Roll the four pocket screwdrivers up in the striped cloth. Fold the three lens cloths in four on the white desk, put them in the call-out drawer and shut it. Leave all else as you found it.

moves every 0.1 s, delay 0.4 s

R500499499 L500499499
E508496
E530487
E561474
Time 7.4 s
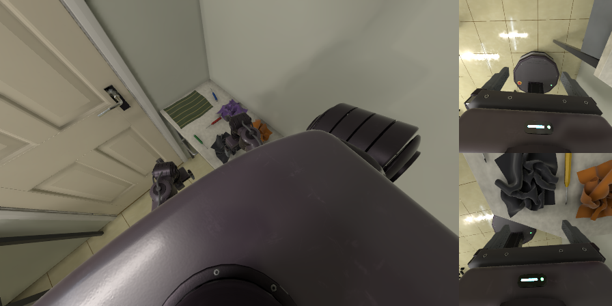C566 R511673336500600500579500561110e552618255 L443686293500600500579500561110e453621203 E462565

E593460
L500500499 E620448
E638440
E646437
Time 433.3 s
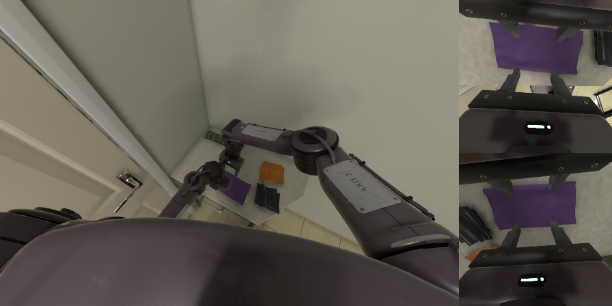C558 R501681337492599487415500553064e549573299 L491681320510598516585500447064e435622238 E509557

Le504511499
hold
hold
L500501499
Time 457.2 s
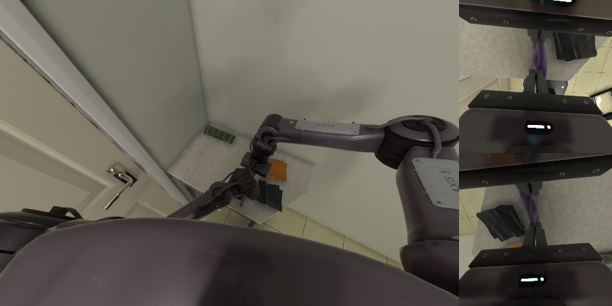C558 R523659320487599489414495551002e590560294 L514659305506598520585505448003e433622251 E509557

R496512500498500497500 L496513500498500497500
R496512501498500497500 L495512501498500497500
R491510504 L490510504
R485507507 L485507506
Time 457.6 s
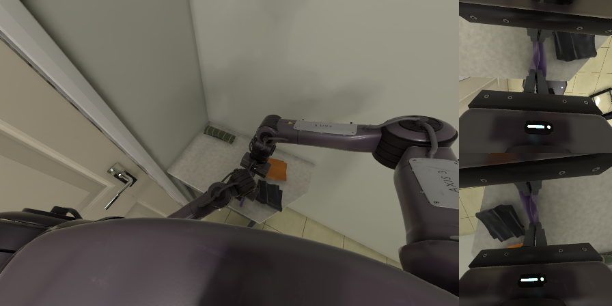C558 R523661320488599488414496551002e589560295 L514661305508598520586504448003e432622250 E509557

R483506508 L482506508
R483506508 L482507508
R483510508 L483510508
R483514508 L483514508
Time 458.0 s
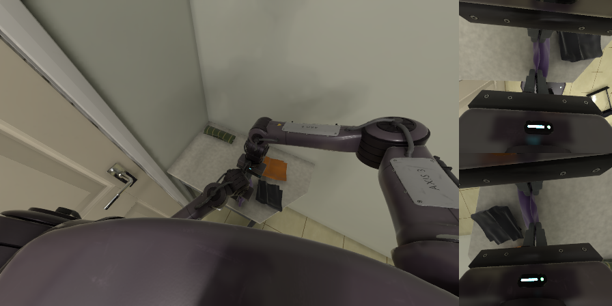C558 R520666321491599486414500551002e583563297 L511666306511598518586500448003e432622244 E509557

R483516509 L482516508
R483516509501500499500 L483517508
R484519507500500498500 L485519507499500499500
R486521506499500498500 L486520506499500498500
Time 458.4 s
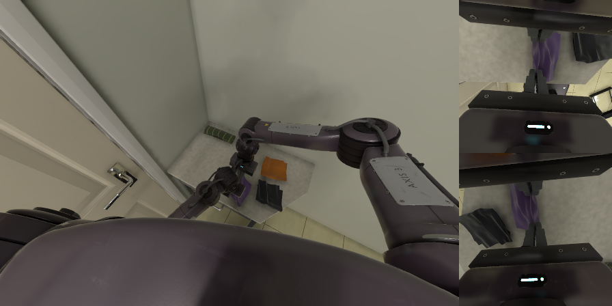C558 R512670325491599486414500551002e574566299 L503670310511598518586500448003e432622239 E509557

R487522506499500497500 L487521506499500497500
R488520506499500497500 L488520505499500497500
R493511503 L492512503
hold
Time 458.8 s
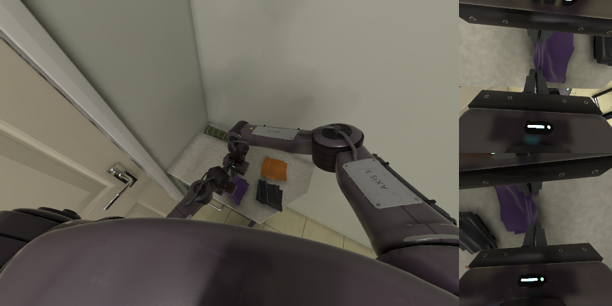C558 R505678329493599485414502551002e561571299 L496678314512598516586498448003e433621235 E509557

hold
R502499499
hold
hold
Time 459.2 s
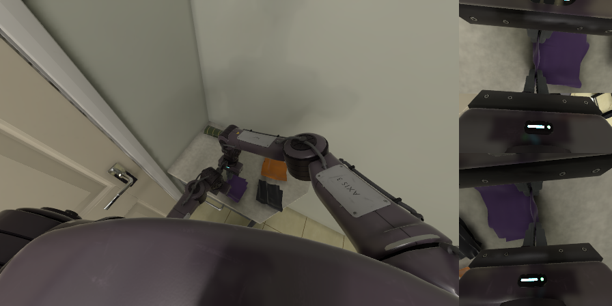C558 R501685332496599484414505551002e546576297 L492685316515598515585495448004e438621231 E509557

R501499499500500500510 L500500498499500500506
R501499499500500500507
R501500499 L501500499
hold
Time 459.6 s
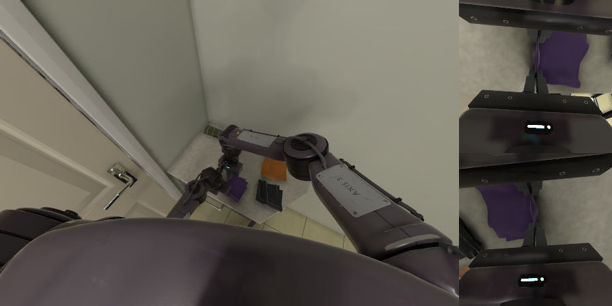C558 R501685332496599484414505551002e546576297 L492685317515598516585495448004e437621231 E509557

hold
hold
hold
hold
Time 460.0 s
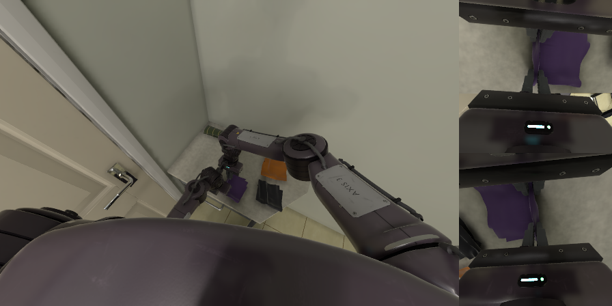C558 R501685332496599484414505551011e546577297 L492686316515598515585494448009e438621231 E509557

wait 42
R501499498500500500509 L500500499501500500509
R500499499
hold
hold
hold
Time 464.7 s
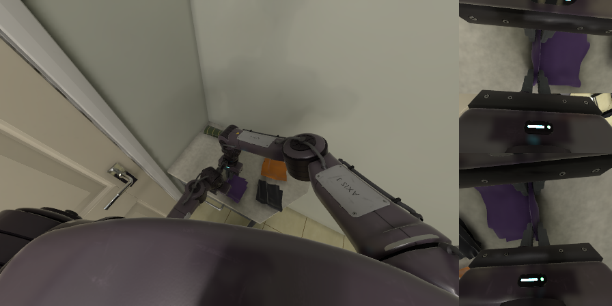C558 R501685332496599484414505551009e546577297 L492685316515598515585494448009e438621231 E509557

hold
hold
hold
hold
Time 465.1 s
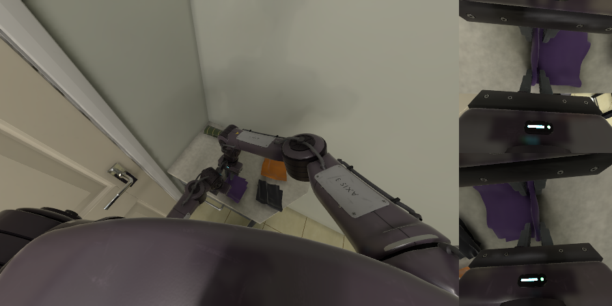C558 R501685332496599484414505551018e545577297 L492686316515598515585495448019e437621231 E509557

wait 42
R500499499 L499499500
R498499500 L498499500
R494499502501500501500 L494499502500500501500
R489498504502500502500 L489498505501500503500
R487497505502500503500 L487498507502500503500
R488495505502500503511 L488496506502500503511
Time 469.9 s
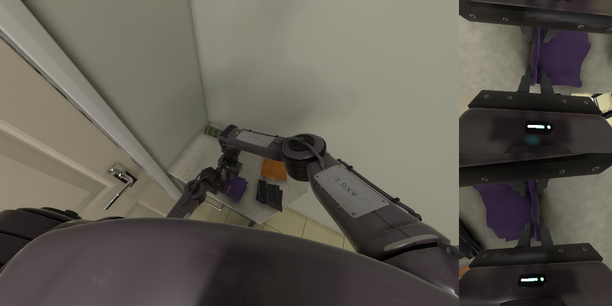C558 R500685332496599484414505551018e545577297 L491686317515598515585495448018e437621231 E509557

R494486503 L493486503
R500476500501500501522 L499476500501500501522
R503471498 L502472498
R503472497 L503473498
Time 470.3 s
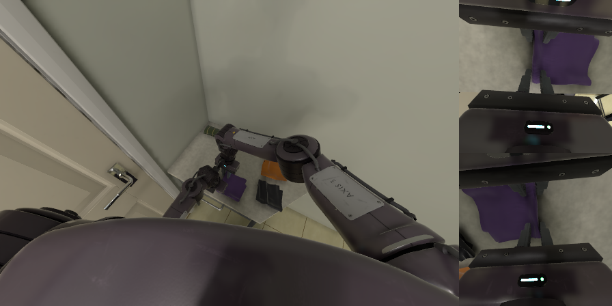C558 R496685334493599486414501551018e542577296 L487685319512598517585499448018e436621232 E509557

R501483498 L501483498
L500495499
hold
R500499499
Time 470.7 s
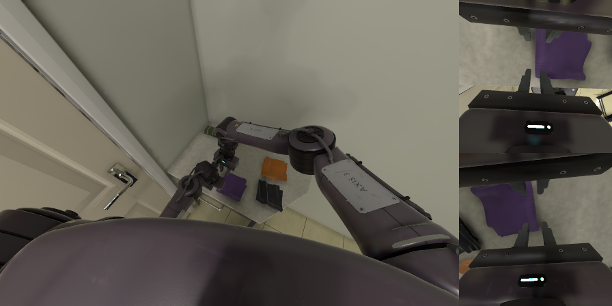C558 R495675335492599487414500551033e547572299 L486675320511598518585500448018e435621231 E509557

L501499499
hold
hold
hold
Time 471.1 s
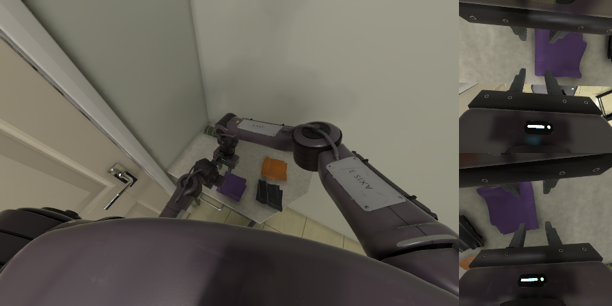C558 R495672335492599487414500551040e549570300 L486672320511598518585500448040e437621230 E509557

hold
B499499504
B495497515
B490494530
L500499497500500500500 B486491544
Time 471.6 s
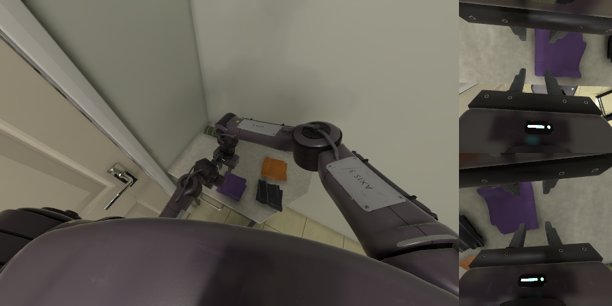C558 R495672335492599487414500551040e549570300 L486672320511598518585500448040e437621230 E509557

B482488556
B479486564
B478485568
B478484568
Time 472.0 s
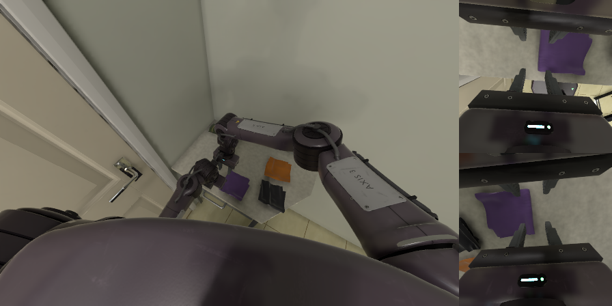C558 R495672334492599486414500551040e550570298 L486672319511598518585500448040e436621231 E509557

B479485566
B482487559
L501499500 B485490549
B489493536
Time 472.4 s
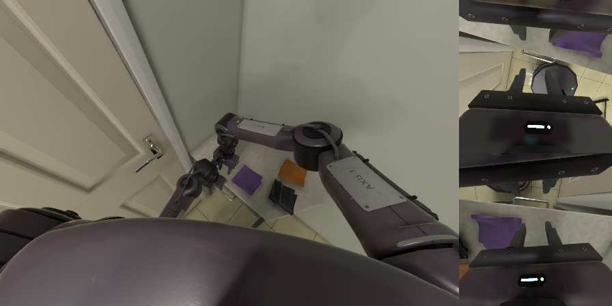C558 R495672335492599487414500551040e552570300 L486672320511598518585500448040e437621233 E509557

B494496521
hold
hold
hold
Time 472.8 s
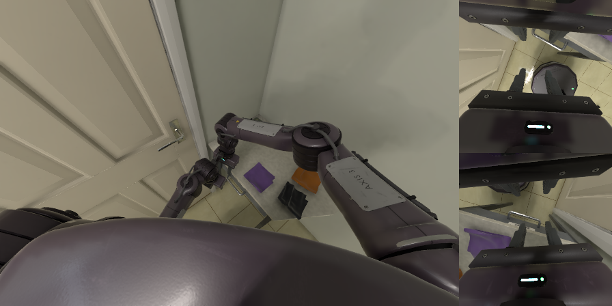C558 R495672335492599487414500551040e550570300 L486672320511598518585500448040e437621233 E509557

hold
hold
hold
hold
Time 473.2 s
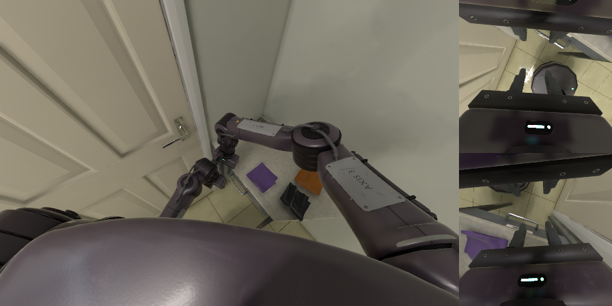C558 R495672335492599487414500551040e549570299 L486672320511598518585500448040e437621230 E509557

hold
hold
hold
R515496496501507499500 L500499498
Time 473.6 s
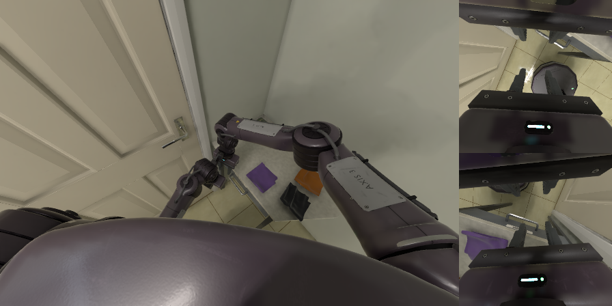C558 R495672335492599487414500551040e549570300 L486672320511598518585500448040e437621230 E509557

R529492493502514499500 L499499497
R535490493502516499500 L499499497
R534490493501516499500 L499499497
R533491493501516499500 L497500497
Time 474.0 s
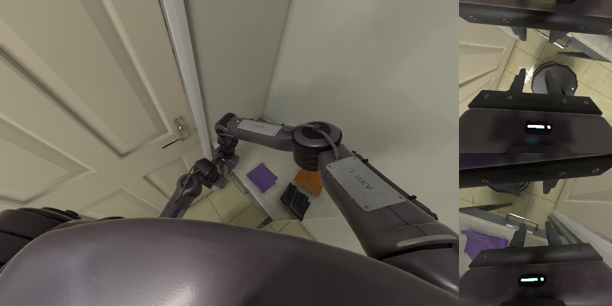C558 R495672335492599487415500552040e549570300 L486672320511598518585500448040e437621230 E509557

R532491493501515498500 L497501497501501500500
R526493491501509498500 L501502499503507501500
R521494490501502499503 L504504502506512502500
R519495490 L504505504508514502500
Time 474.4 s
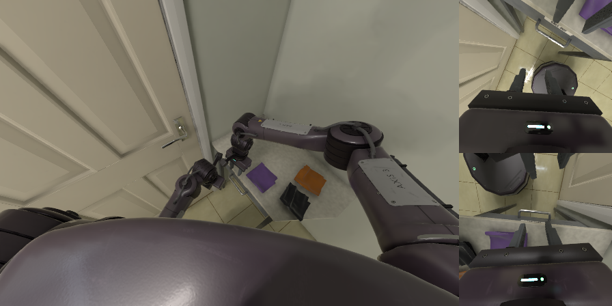C558 R510668332491599492430500572040e568569299 L484672319511598518585500448040e436621229 E509557

R518495490500499499504 L504506503509515502497
R518495489 L505506503509516502500
R518495488501499499506 L505505503508515502500
R519495489 L506505502508515502500
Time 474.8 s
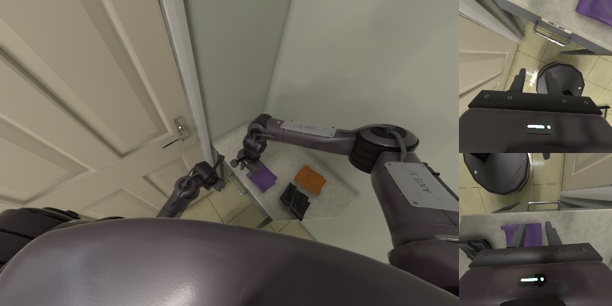C558 R521665329492600494438500579040e582568296 L485674320511597523578505438040e432620230 E509557

R519496489e516493493 L506505502508515502500
R519495490500499499500 L505505502508515503500
R518495490 L505505502508515503500
R518496489501499499500 L505506502508515502500
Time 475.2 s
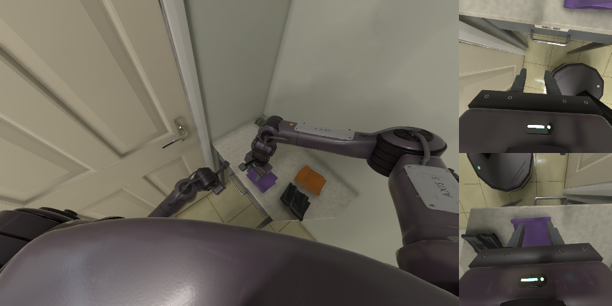C558 R529663324494600495437500578046e590566293 L488676321514594532562517423037e420618236 E509557

R519495489501499499504 L506505502508515502497
R519494489 L506505502508515502497
R519495489500499500506 L505505502508515502500
R518496489501499499500 L505505502508515502500
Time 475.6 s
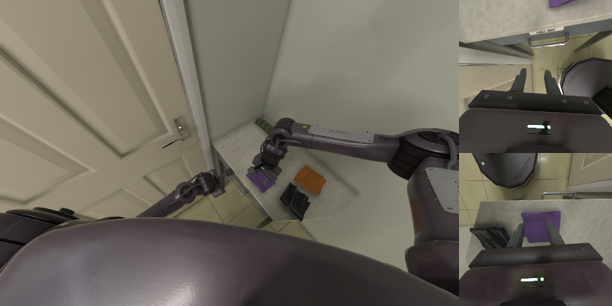C558 R537661320495600495436500577046e598563289 L490679323519590539541529414037e411615244 E509557

R518495489 L506505502508515502500
R518495489 L506505502508515502500
R519495490500499499503 L506505501508516502500
R519495490 L505505502508515502500
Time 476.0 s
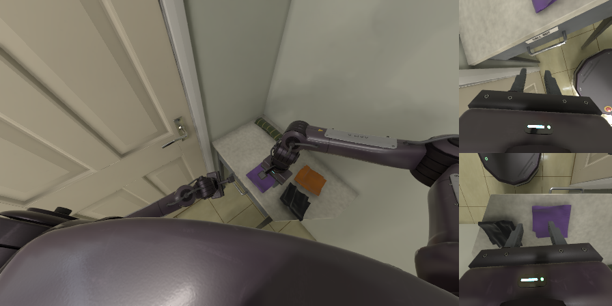C558 R545659316495600496435500576052e605561284 L492682324526585545520541411037e405611250 E509557

R518495489501499499500 L506505502508515502500
R518495489 L506505501508515502500
R519495490 L506505501508515502500
R518495489500499499500 L505505502508515502500
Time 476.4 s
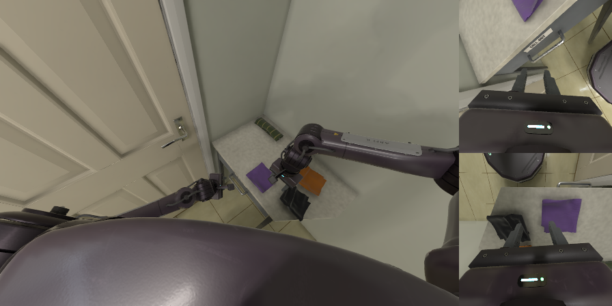C558 R554657311497600497435500576055e612559278 L495684325534581548497552415034e403609255 E509557

R518495489501499499504 L506505501509515502497
R518495490e510493484 L505505501508515502500
R518495489500499499506e509493485 L505505501508515503500
R518495489e509494484 L506505501508515502500
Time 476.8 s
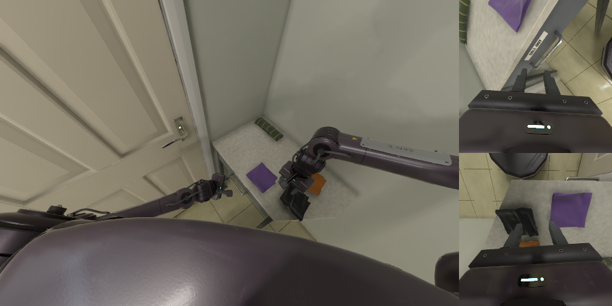C558 R562655307498600498434500575055e618557270 L498687326543576549476561425034e402608259 E509557

R518496489501499499500 L506505500508515502500
R518495490 L505505500508515502500
R517495490 L505505500507514502500
R510497494 L502503500504508501500
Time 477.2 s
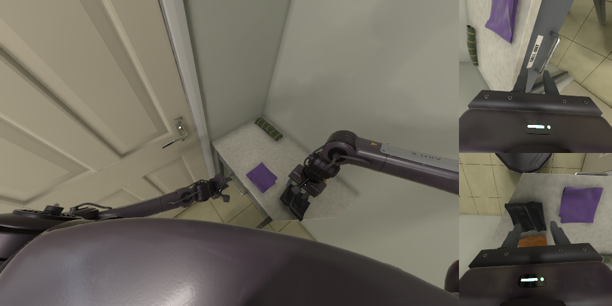C558 R570654303499600499433500574061e623555262 L500690327551572547458569441031e402607262 E509557

L500500500502503500500
hold
R499499499
hold
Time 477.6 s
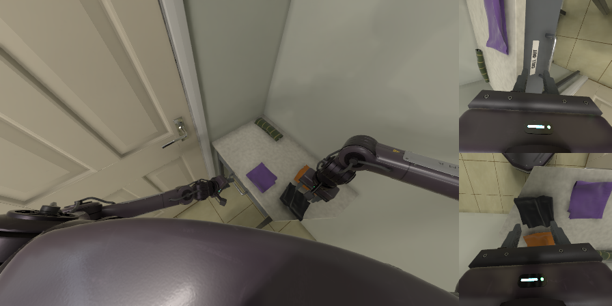C558 R578652299499600500432500574061e627553253 L503692328559568543445573459031e403607266 E509557

hold
R499499499
hold
hold
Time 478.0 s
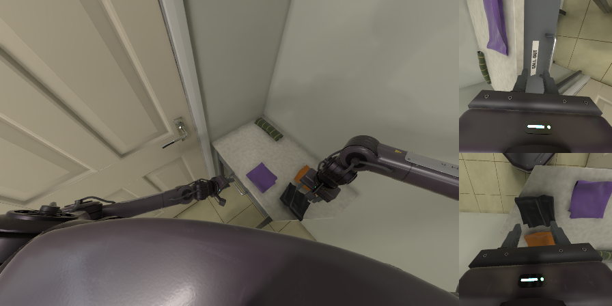C558 R578652298499600500432500573061e627553252 L503692328560568543445573460031e403607266 E509557

hold
R499501499 L500502499
R499507499e499508503 L500508499e501509501
R499516499e499517502 L500516499e500518501
R500523499e499523502 L500522499e501523501
R500525499e499524503 L500525500e503523501
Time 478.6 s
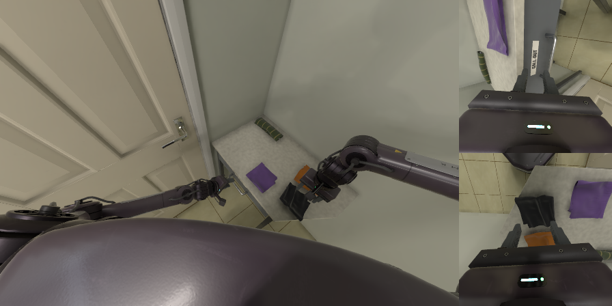C558 R578652299499600500432500574061e627553253 L502692328559568543445573460031e403607266 E509557

R499523499e499522502 L499523499e503522501
R499520499e499520502 L499520499e501520501
R499517499e500519501 L499517499e500519501
R499510499e500516500 L500510499e498516501
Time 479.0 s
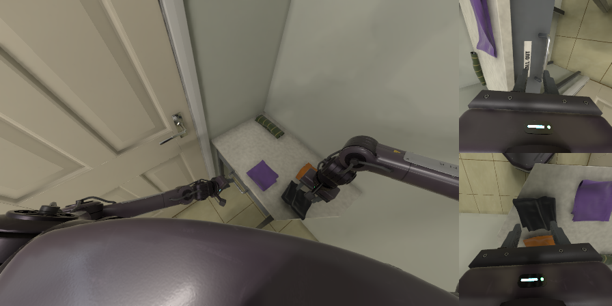C558 R578653299500600500432500574061e627552253 L503693328559568543445573460031e403606266 E509557

hold
hold
hold
hold
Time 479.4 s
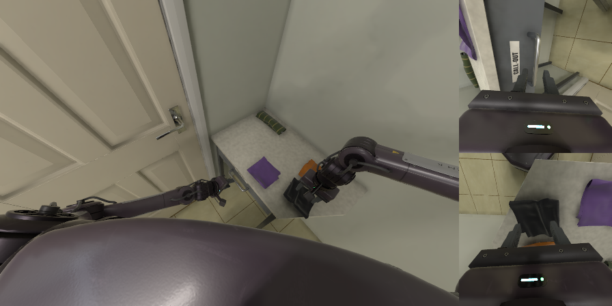C558 R577653299499600500432500574061e627552253 L503693328559568543445573460031e403606267 E509557

L499500500
L502503502
L509510506
L515515509
L516516511
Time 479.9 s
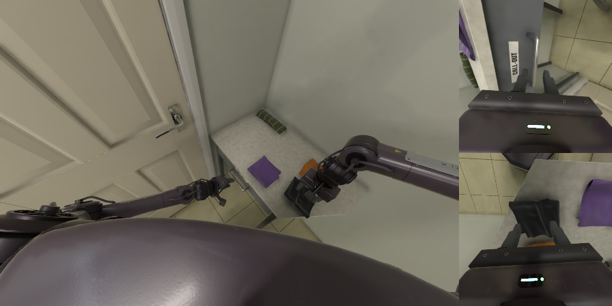C558 R577652299499600500432500574061e627553253 L503692328559568543445573460031e403607267 E509557

L513513510
L508509506
L505506503
R499499499 L504506502
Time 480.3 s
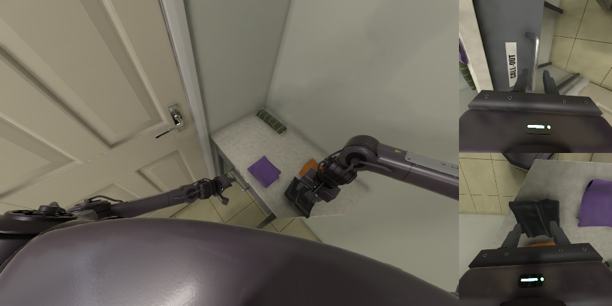C558 R578652299500600500432500574061e627553253 L506696330560568543445573460031e408609268 E509557

L503504502
hold
hold
L499499499500500500469
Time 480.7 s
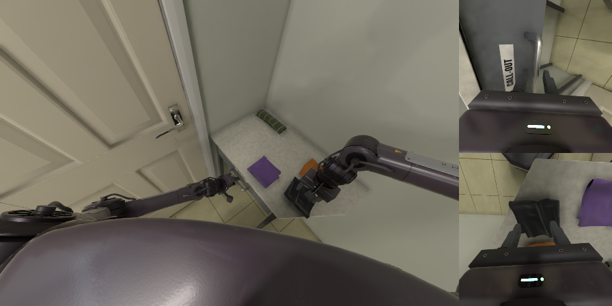C558 R577652298499600500432500574061e627553253 L511701334559568543445573460031e414612270 E509557

hold
hold
hold
hold
hold
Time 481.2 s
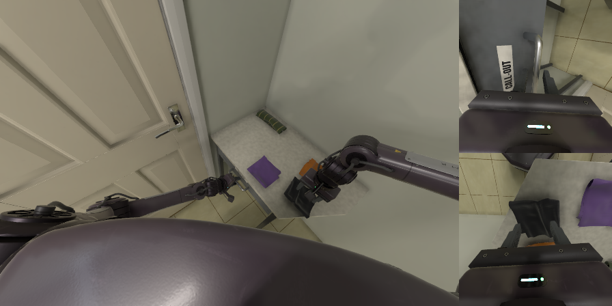C558 R577652299499600500432500574061e627553253 L512702334559568543445573460031e416613271 E509557

hold
hold
hold
hold
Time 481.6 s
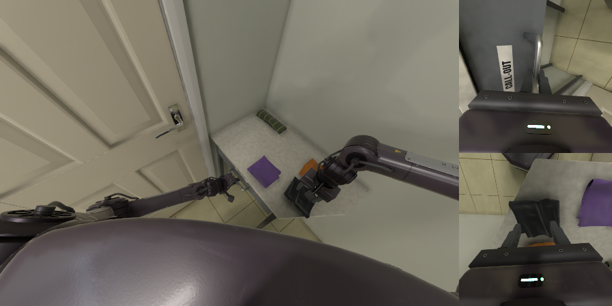C558 R577652299499600500432500574061e627553253 L512702334559568543445573460012e416613271 E509557

hold
hold
L499500500
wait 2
L497500499
L495500498
L492500496
L489500493
L487500491
L486500491
L489500493
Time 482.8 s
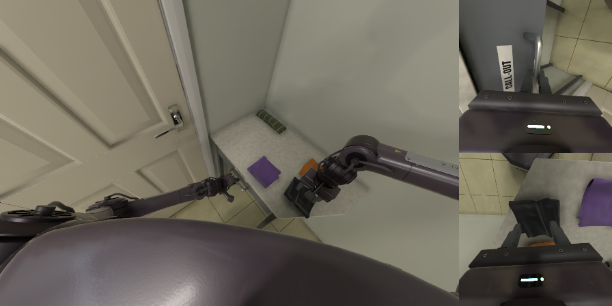C558 R577652298499600500432500574061e627553252 L511702334560568543445573460012e415613270 E509557

L492500495
hold
hold
L490500494
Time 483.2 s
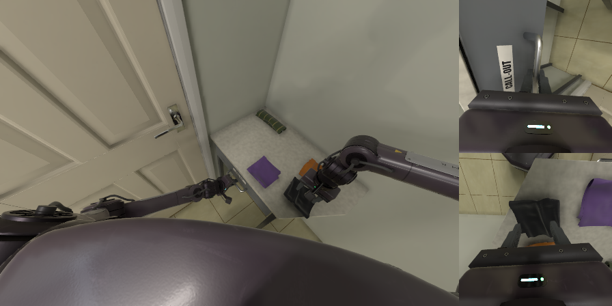C558 R577652298499600500432500573061e627553252 L509702332560568543445574460012e413612269 E509557

L486500491
L483500489
L484500489
L484500489
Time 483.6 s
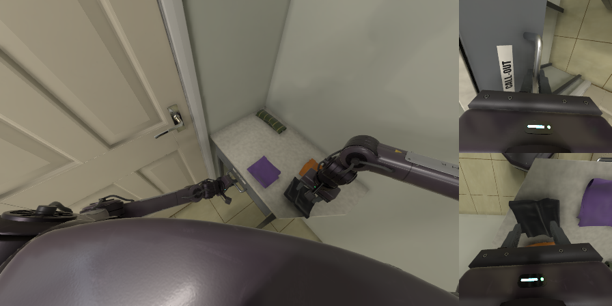C558 R577652298499600500432500574061e627553252 L508702332560568543445574460012e413612269 E509557

L484500489
L481500487
L477500484
L475500482
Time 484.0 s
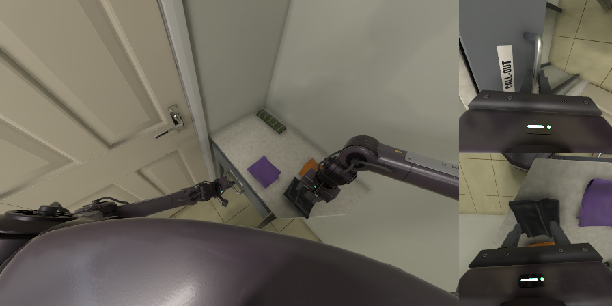C558 R577652298499600500432500574061e627553252 L504702329560568543445574460012e410611267 E509557

L475500482
L475500482
L475500482
L475500482
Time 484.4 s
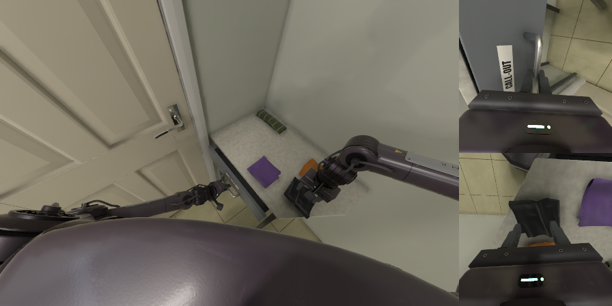C558 R577652298499600500432500574061e626553252 L498702325560568543445574460012e405609264 E509557

L476500482
L476500482
L475500482
L475500482
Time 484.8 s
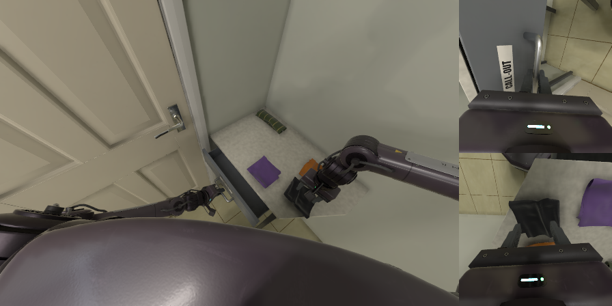C558 R577652298499600500432500574061e627553252 L490702319560567543445574460012e399605261 E509557

L477500483
L483500487
hold
hold
